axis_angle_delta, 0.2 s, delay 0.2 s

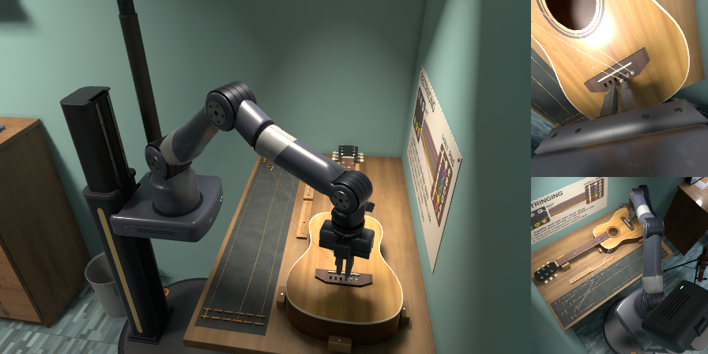R 593 -289 125, 0 2 -100, 97 -23 0, 9. Base. Camera 569 -975 816, -18 82 -54, 98 19 -4

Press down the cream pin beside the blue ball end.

position: -0.3 -0.2 -1.0; rotation: -0.04 -0.04 1.00 8.4; gripper: 1.0
base: 0.0 0.0 0.0
